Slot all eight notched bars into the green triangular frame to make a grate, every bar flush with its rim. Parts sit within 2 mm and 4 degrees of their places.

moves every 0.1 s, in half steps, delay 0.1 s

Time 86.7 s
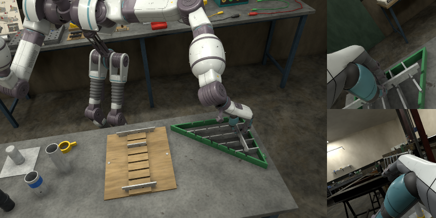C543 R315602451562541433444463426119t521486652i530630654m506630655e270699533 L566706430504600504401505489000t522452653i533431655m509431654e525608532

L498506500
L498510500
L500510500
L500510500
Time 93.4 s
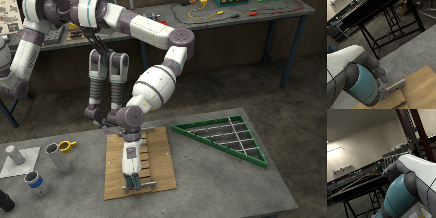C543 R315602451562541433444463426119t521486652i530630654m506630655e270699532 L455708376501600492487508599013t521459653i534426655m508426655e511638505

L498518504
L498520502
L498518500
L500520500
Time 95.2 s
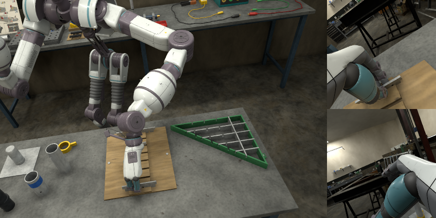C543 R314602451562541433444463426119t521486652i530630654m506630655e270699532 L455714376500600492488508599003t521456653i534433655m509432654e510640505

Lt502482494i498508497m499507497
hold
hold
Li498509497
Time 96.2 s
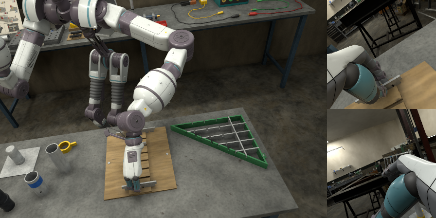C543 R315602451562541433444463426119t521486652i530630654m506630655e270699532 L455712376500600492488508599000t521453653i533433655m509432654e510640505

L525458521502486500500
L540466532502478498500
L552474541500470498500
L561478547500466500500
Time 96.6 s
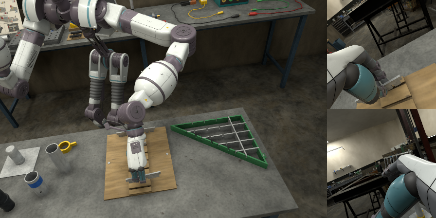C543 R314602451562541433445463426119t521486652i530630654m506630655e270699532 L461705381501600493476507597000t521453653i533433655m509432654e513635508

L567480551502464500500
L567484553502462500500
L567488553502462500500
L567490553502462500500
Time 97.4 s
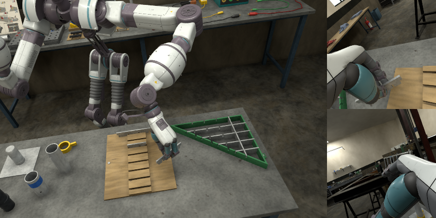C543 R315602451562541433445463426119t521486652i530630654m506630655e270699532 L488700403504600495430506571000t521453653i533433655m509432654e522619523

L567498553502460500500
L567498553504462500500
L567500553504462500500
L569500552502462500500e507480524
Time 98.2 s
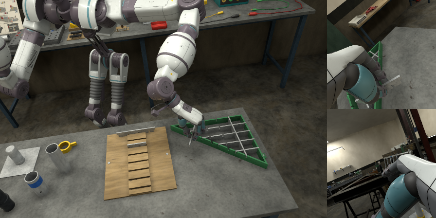C543 R315602451562541433445463426119t521486652i530630654m506630655e270699533 L516700424505600498403505524000t521453653i533433655m509432654e525607533

L565508549502464500500
L558510543502468500500
L548512538502472500500
L542512532500476500500t501485495i499507497m499508496
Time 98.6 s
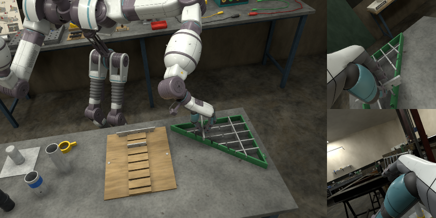C543 R315602451562541433445463426119t521486652i530630654m506630655e270699533 L529702434505600500400505499000t521453653i533433655m509432654e526603537

L529514523500482500500
L519516515502490498500
L508514508502496498500
L504506504
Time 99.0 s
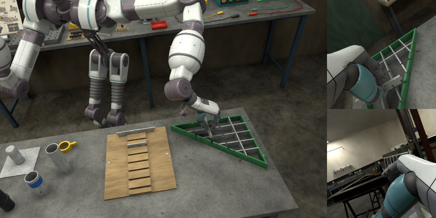C543 R315602451562541433444463426119t521486652i530630654m506630655e270699533 L534705439505600501401505488000t521453653i534433654m509432654e526603537

L502500502500498500500
hold
hold
hold
L498500498
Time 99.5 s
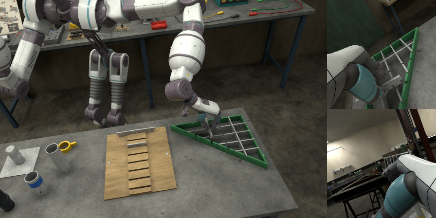C543 R315602451562541433444463426119t521486652i530630654m506630655e270699533 L535706439505600501401505487000t521453653i534433654m509432654e526603537

L500504498502498500500
L500506498504496498500
L500508498504498498500
L500510498
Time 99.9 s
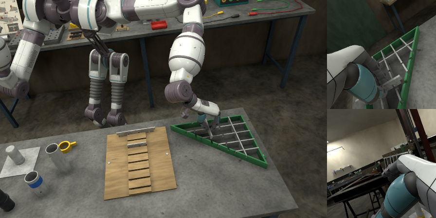C543 R315602451562541433444463426119t521486652i530630654m506630655e270699533 L535707439506600502401506486000t521453653i534433654m509432654e526604536

L500512500
L500510500
L500510500
L500510500
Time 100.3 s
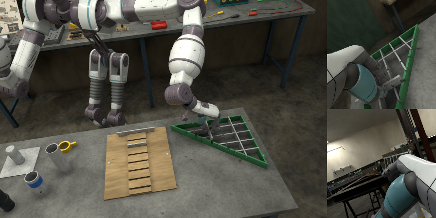C543 R315602451562541433444463426119t521486652i530630654m506630655e270699533 L535709439506600503401506486000t521453653i534433654m509432654e526605535

L500510500
L500508500
L500510500
L500510502
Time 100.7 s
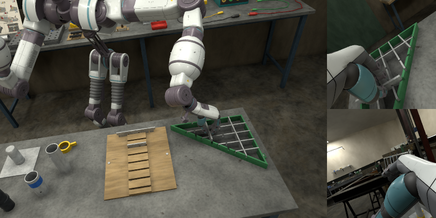C543 R315602451562541433444463426119t521486652i530630654m506630655e270699533 L535711439506600503401506486000t521453653i534433654m509432654e525606534

L500510502
L500510500
L498510500
L500510500
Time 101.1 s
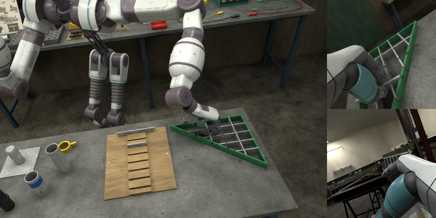C543 R315602451562541433444463426119t521486652i530630654m506630655e270699533 L535714439506600503401506486000t521453653i534433654m509432654e525607533

L500510500
L500510500
hold
L500502500
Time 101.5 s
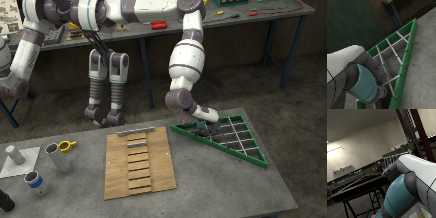C543 R315602451562541433444463426119t521486652i530630654m506630655e270699533 L535716439506600503401506486000t521453653i534433654m509432654e525608533

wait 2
Lt501489496i499505498m499506497
Lt500497499i500501499m500502499
Lt500501500i500499500m500499500
hold
Lt500501500i500499500m500499500
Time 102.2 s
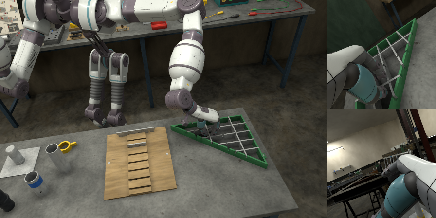C543 R315602451562541433444463426119t521486652i530630654m506630655e270699533 L535716439506600503401506486003t521454653i534432654m509431655e525608533

Lt500501500i500499500m500499500
Lt500503500i500496500m500497500
Lt500504500i500496500m500496500
Lt500502500i500496500m500497500
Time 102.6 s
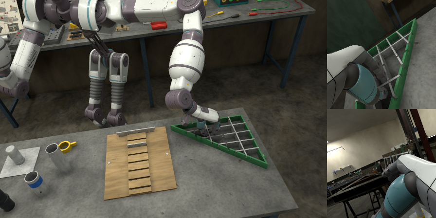C543 R315602451562541433444463426119t521486652i530630654m506630655e270699533 L535716439506600503401506486007t521456653i534430654m509429655e525608533

Li500497500m500499500
L500498500t500499500
L500488500
L498474500i500500501
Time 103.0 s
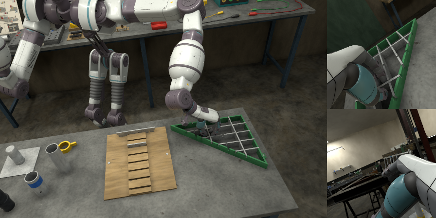C543 R315602451562541433444463426119t521486652i530630654m506630655e270699533 L535716439506600503401506486011t521458653i534426654m509427655e525608533

L488464499500506500500i500501500
L474460497500514500500i500501500m500499500e505486520
L456466494500524500500t501501500i500500499
L440474493500530500500i500499500
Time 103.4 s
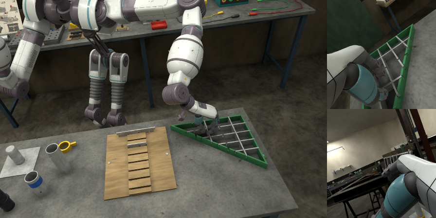C543 R315602451562541433444463426119t521486652i530630654m506630655e270699533 L531708438506600502400507493011t521457653i534427654m509427655e526605535

L430484494500536500500m500499500
L425484492500540500500
L423486492500540502500
L423490492498540502500
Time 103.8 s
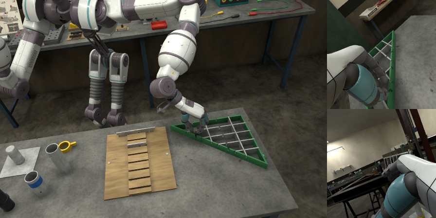C543 R314602451562541433444463426119t521486652i530630654m506630655e270699533 L517704436507600501402507519012t521458653i534426654m509426655e526602538

L423492492498540502500
L423494492500542500500
L423494492500540500500
L423496492498540502500
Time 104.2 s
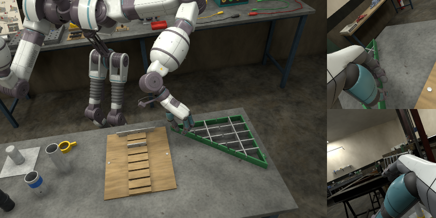C543 R315602451562541433444463426119t521486652i530630654m506630655e270699533 L501703435507600498412507546013t521458653i534426654m509425655e526600539

L425496490498540502500
L425496492500540502500e502506502
L423498492500540502500
L423500492498542502500
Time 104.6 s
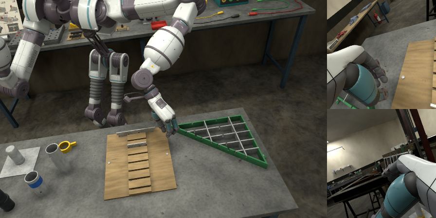C543 R314602451562541433444463426119t521486652i530630654m506630655e270699533 L485702433506600496428507569013t521458653i534426654m509425655e526601539

L423502492498542502500
L423502492498540502500
L423504490500540502500
L425508492500540502500
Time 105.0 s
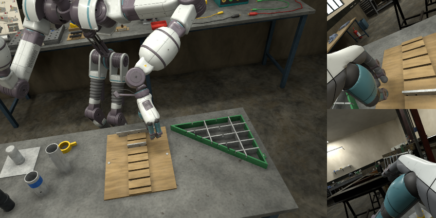C543 R314602451562541433444463426119t521486652i530630654m506630655e270699533 L469702431504600494451508587013t521458653i534426654m509425655e526602537

L429510492498538502500
L435510491498534502500
L446512493500530502500
L456516494500524502500
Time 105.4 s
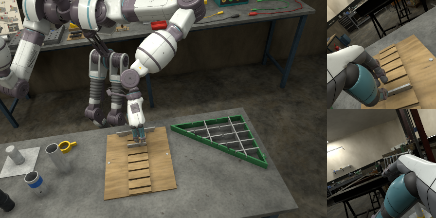C543 R315602451562541433444463426119t521486652i530630654m506630655e270699533 L455704429502600492476508597013t522458653i534426654m509425655e525606534

L468520498500518502500
L480520499500512502500
hold
L498504500
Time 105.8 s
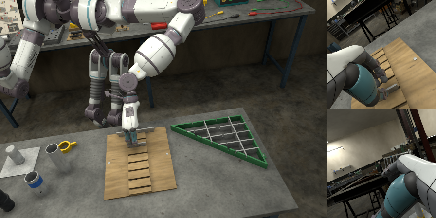C543 R315602451562541433444463426119t521486652i530630654m506630655e270699533 L449707428501600493487507599013t522458653i534426654m509425655e525609531

hold
hold
L498508500
L494516500
L496520500
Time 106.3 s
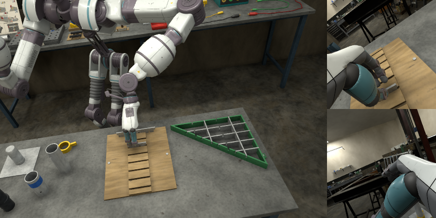C543 R314602451562541433444463426119t521486652i530630654m506630655e270699533 L449708428500600492487508599013t522458653i534426654m509425655e525609531

L498518500
L500518500
L500518500
L500514500
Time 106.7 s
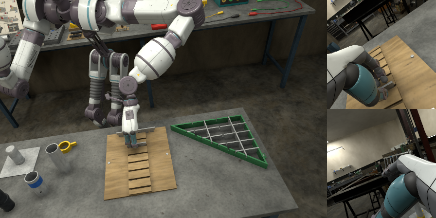C543 R315602451562541433444463426119t521486652i530630654m506630655e270699533 L448712428500600493487507599013t522458653i534426654m509425655e524611529

L500510500
hold
hold
hold
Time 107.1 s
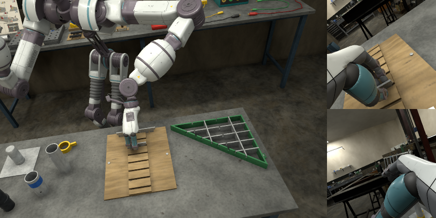C543 R315602451562541433444463426119t521486652i530630654m506630655e270699533 L448714428500600492487508599013t522458653i534426654m509425655e524612528

Lt500498500i500503500m500504500
Lt500496500i500504500m500505500
L500500498i500505500m500505499
Lt500497500i500505500m500506499
Lt500497500i500505500m500505500
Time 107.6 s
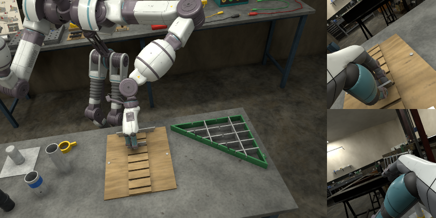C543 R315602451562541433444463426119t521486652i530630654m506630655e270699533 L448714428500600492487508599005t522455653i534429655m509430655e524612528

Lt500501500i500505500m500499500
Lt500495499i499502499m500501499
Lt501488496i498504498m499504497
Lt502482493i498506496m499508496
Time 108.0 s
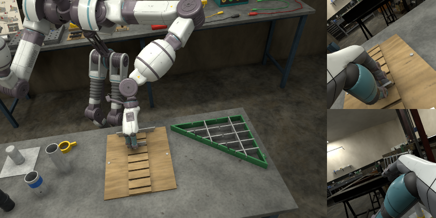C543 R315602451562541433444463426119t521486652i530630654m506630655e270699533 L448714428500600492487508599003t522456653i534433655m509431654e524612528

Lt502484495
Lt502485495i499509497m500508497
hold
Li498509497
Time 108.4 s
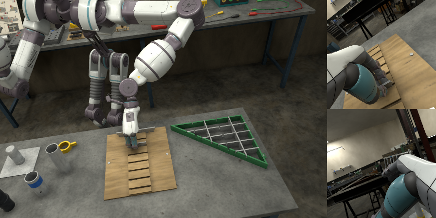C543 R315602451562541433444463426119t521486652i530630654m506630655e270699533 L448714428500600492487508599000t522452652i534432654m509432654e524613528

Lm499508496
hold
L500494502
L500484500498500500500
L504470502498504500500
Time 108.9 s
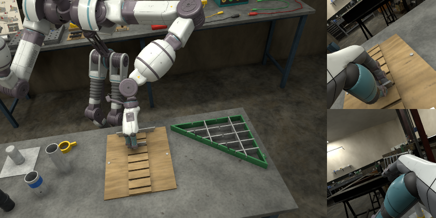C543 R315602451562541433444463426119t521486652i530630654m506630655e270699533 L448714428500600492487508599000t522453652i533433654m509432654e524612528

L512460505500510500500
L528458509500516500500
L543464512500524500500e506440548
L555472515502532500500e505432554
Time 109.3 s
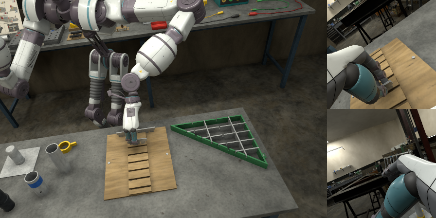C543 R314602451562541433444463426119t521486652i530630654m506630655e270699533 L451707429500600492494508599000t522453652i533433654m509432654e525606533

L561478519502538500500
L559482519500538502500
L551488515500532502500
L545490512502528500500e482434509
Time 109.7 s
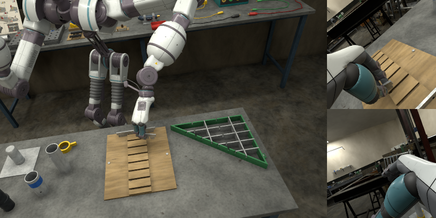C543 R315602451562541433445463426119t521486652i530630654m506630655e270699533 L462702433499600492518508598000t522453652i533433654m509432654e525591543

L539494510502524500500e474432493
L530494506500518500500e467430480
L522496507500512500500
L520494505500510500500
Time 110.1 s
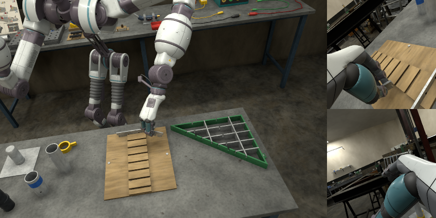C543 R315602451562542433444463426119t521486652i530630654m506630655e270699533 L470701435497600493535507593000t522453652i533433654m509432654e520577542

L518498505500510500500
L516498503500512500500
L516498503500512500500
L520496505500514500500e447454453
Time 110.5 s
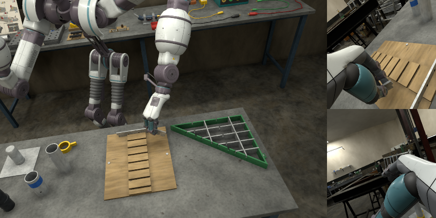C543 R315602451562541433444463426119t521486652i530630654m506630655e270699533 L474700436497600493542508590000t522453652i533433654m509432654e509562533

L537498512502524500500e445460449
L555496517502534500500e439464441
L563498521502540500500e447480443
L563498521502540500500e468498454
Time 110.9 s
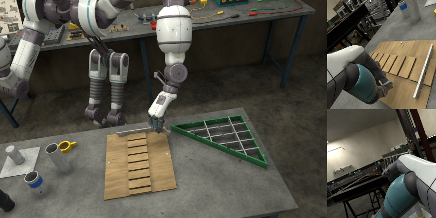C543 R315602451562541433444463426119t521486652i530630654m506630655e270699533 L481700438496600494556507582000t522453652i533433654m509432654e498553522

L565498519502540500500e484510463
L565500521502540500500e494518468
L565504521502540498500
L565504521502540498500
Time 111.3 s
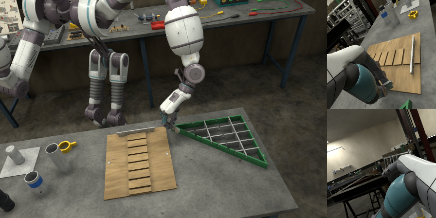C543 R314602451562541433444463426119t521486652i530630654m506630655e270699533 L494699442494600496578507563000t522453652i533433654m509432654e493554514

L565506519502540498500
L563508517500540500500
L559512515500538500500
L555512515500534498500
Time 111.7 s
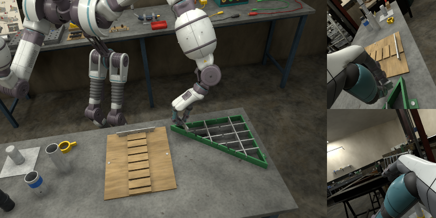C543 R314602451562541433444463426119t521486652i530630654m506630655e270699533 L507701447494600498592506538000t522453652i533433654m509432654e496561510

L545514514502528498500
L535516510502522498500
L522518507500516500500
L514516503500510500500
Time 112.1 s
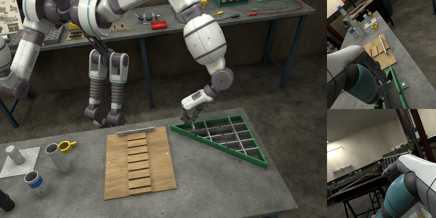C543 R315602451562541433444463426119t521486652i530630654m506630655e270699533 L516704450494600499598506518000t522453652i533433654m509432654e499569508

L508512502
L504504500500502498500
hold
hold
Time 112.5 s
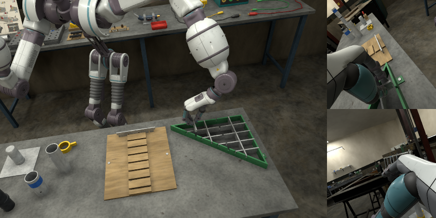C543 R315602451562541433445463426119t521486652i530630654m506630655e270699533 L519706450494600499599506513000t522453652i533433654m509432654e501572507

hold
L498504500498500498500
L498508500496500498500
L500510500
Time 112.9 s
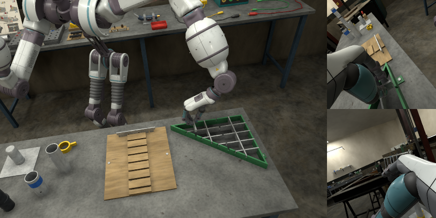C543 R315602451562541433444463426119t521486652i530630654m506630655e270699533 L518706450495600499599505513000t522453652i533433654m509432654e501572507

L500510500
L500512500
L500512500e498506494
L500510500
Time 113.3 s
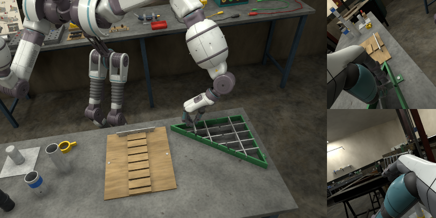C543 R315602451562541433444463426119t521486652i530630654m506630655e270699533 L518709450495600497599505513000t522453652i533433654m509432654e502573508

L500510500
L500510500
L500510500
L500510500
